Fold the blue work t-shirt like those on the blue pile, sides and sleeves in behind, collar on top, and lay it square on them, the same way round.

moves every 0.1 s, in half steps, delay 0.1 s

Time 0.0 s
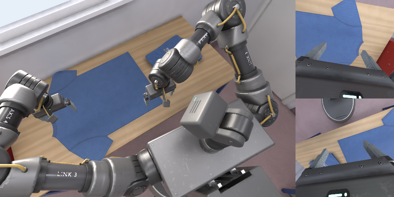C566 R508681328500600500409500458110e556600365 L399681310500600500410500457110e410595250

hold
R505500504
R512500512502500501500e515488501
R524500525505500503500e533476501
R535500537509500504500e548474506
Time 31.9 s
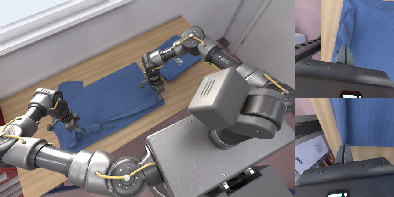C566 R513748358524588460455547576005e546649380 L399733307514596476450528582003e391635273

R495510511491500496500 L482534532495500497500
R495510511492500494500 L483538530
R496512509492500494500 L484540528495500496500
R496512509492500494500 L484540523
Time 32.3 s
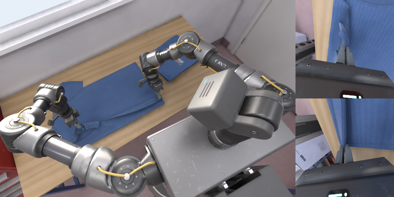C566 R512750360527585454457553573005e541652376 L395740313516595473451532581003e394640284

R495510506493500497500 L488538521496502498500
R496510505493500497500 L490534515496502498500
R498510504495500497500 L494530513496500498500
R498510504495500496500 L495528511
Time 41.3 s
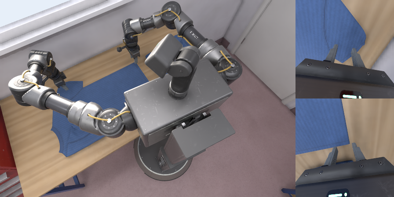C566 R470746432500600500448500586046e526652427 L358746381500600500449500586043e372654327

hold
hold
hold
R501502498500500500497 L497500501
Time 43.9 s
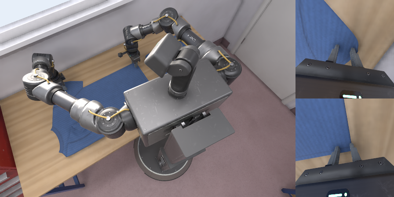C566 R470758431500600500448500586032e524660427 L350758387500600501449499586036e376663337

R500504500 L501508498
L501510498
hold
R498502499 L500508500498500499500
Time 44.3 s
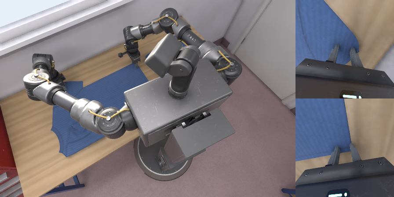C566 R470758431500600500448500586032e524661426 L350759387500600501449499586036e377663337

R498504499
hold
R499504502
hold
hold
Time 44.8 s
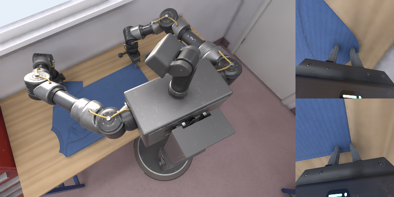C566 R470759431500600500448500586032e524661426 L350759387500600500449500586036e377663338

R500504500
R500506500
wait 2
R500504500500500500496 L501510498500500500495
L502508496
R501506498500500500493 L503508495500500500490
R501506498 L503508495
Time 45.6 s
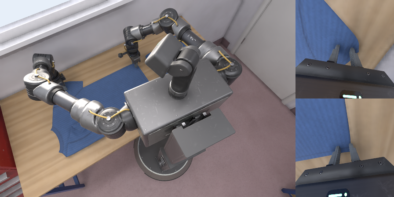C566 R470759431500600500448500586024e524661426 L351759386500600500449500586026e377663337

R502504496500500500497 L502510496500500500497
L503508495
R502506496500500500497 L503508495498500499497
R502506496 L503510495
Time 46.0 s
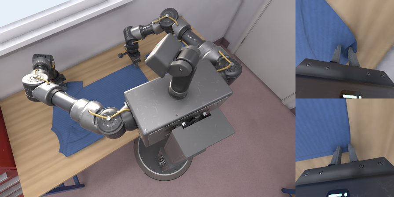C566 R471759430500600500448500586019e524661427 L351759386499600501449499586020e376663336

R502504496500500500496 L503510495498500499496
R502504496 L503508493
R502506496500500500496 L501508494500500500496
R502506496 L502510492
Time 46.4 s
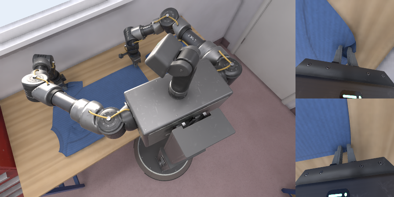C566 R471759429500600500449500586011e525661427 L352759385499600500449500586013e376663335

R504506497500500500497 L501510494500500500496
R504504497 L502508492
R504504497500500500495 L501510494498500499495
R502506496 L502510492
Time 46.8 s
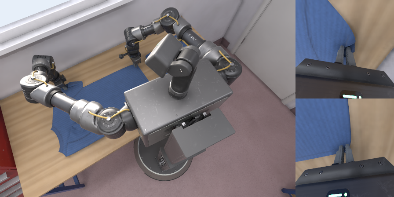C566 R471759429500600500448499586003e526660427 L352759384499600501449499586003e375663333

hold
R501506498 L501508494
hold
L500510496
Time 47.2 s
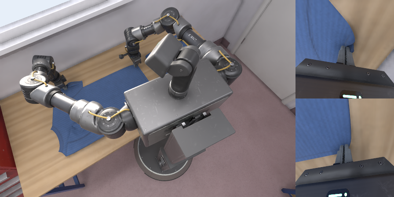C566 R471759428499600501449499586003e526660427 L352759384500600501449499586003e375663333

hold
R503504499
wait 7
R500502500 L500504496
R500498500 L501496494
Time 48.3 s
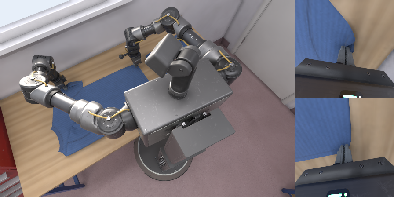C566 R472759428499600500449499586003e526660428 L352759384500600500449499586003e375662333

R501492498 L502482492
R504484497502500501500 L505466489
R504478495504500502500 L508454488
R505476494504500502500 L509452486
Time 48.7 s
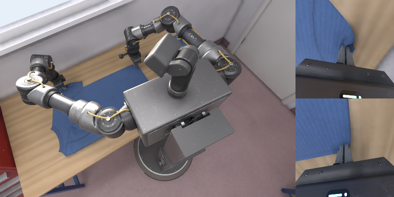C566 R472757428499600501449499586003e526659428 L353755382500600500449500586003e374660331

R505478494504500502500 L510454485
R503480493504500502500 L511458483502500501500
R506480492504500502500 L512458479
R507480490504500502500 L513460477
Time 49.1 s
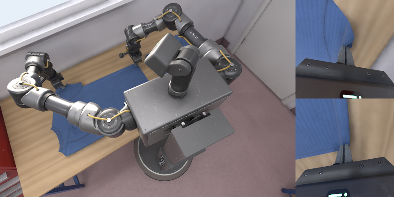C566 R473752426498600504449496586003e528655429 L355745379499600501449499586003e371654323

R507480490504500502500 L513462477
R507484490 L514466480
R506490492502500501500 L511476483500500500500e496480480
R503494495 L508484488e498482486
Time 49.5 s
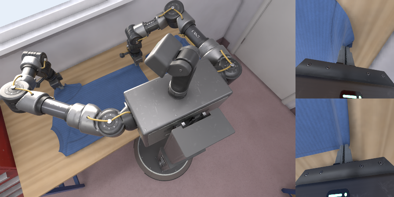C566 R474749424497600506449494586003e530653430 L357738375499600501449498586003e369650318

R502496496 L503492493e499490493
Le500494496
hold
hold
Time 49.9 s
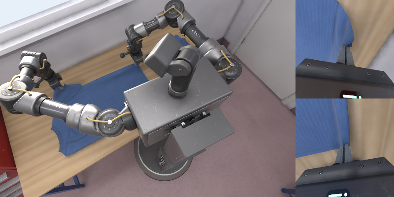C566 R474748424497600506449493586003e530652430 L358737374499600501449498586003e369649317

hold
hold
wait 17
R502496501502500501500 L504492500
R503492499504500502500 L505486498502500501500
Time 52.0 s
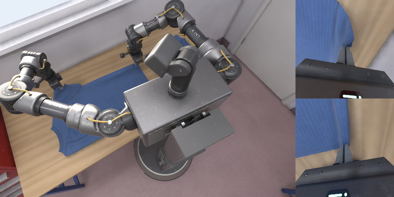C566 R474748424497600506449493586003e530652430 L358737374499600501449498586003e369648317

R504490495503500504500 L508480493
R505490494503500504500 L511480487
R506490492 L513480482e497486479
R506488487504500502500 L513478477e498476472
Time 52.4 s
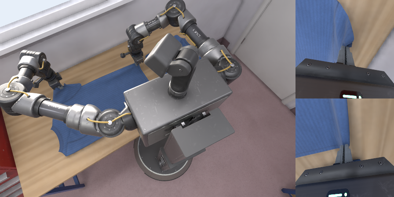C566 R475747423495600508449491585003e531651431 L359734373498600502449497586003e369647314

R508488484 L517474470e497476465
R511486483504500502500 L522474464500500500500e495484455
R513486482505500503500 L527474458502500501500
R515486478505500503500 L529474454
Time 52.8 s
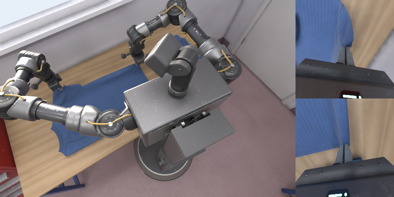C566 R476744420494599510449488585003e533649431 L363729367498600503449497586003e368643305

R516488477505500503500 L528476451e497492447
R516490477504500502500 L530482452e499486448
R514494476505500503500 L531488450500500500500e499490446
R515494474505500503500 L532490449502500501500e499504446
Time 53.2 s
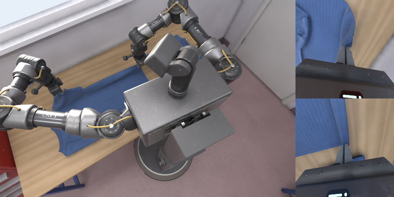C566 R479742416492599513449484585003e533647431 L369725357498600504449495586003e368641295

R515496474505500503500 L532494449e499510446
R517498475504500502500 L532498449
R517502475504500502500 L531502450500500500500
R517504475505500504500 L531506450
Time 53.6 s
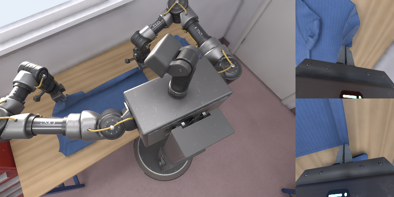C566 R482741411490598517450481584003e533646431 L375724347497600505449494586003e368644285

R514506476505500504500e488494492 L531510450502500501500
R514508476505500503500e485492490 L531516450
R514508476505500503500e480486486 L530520452
R516510477505500503500e480490486 L529524454502500501500
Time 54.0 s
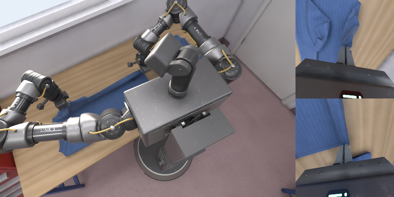C566 R485743406488597520450477584003e530645429 L380726338496600506449493586003e368649276

R515512478505500503500e478494485 L528528456
R515516478504500502500 L528530456
R512518479505500503500 L525534457
R512520479505500503500 L525538459502500501500
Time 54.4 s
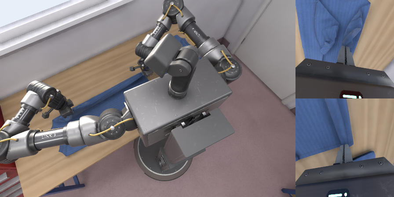C566 R488745402486596523451473583003e526645427 L386732329496600507449492586003e369654268

R512520479505500503500 L523544462
R511520483505498503500 L521546466
R510522485505498503500 L519546469
R509524486504500502500 L517544475502498501500
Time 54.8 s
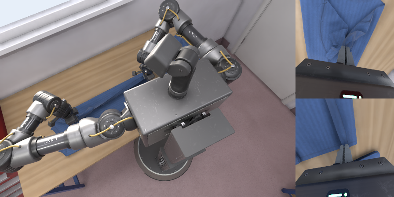C566 R490749398484595527451469581003e522649424 L390741322495600508449491586002e371660262

R507520490504500502500 L514538480
R505518494504500502500 L511536483
R505516494504500502500 L508530488
R503512495 L507526490
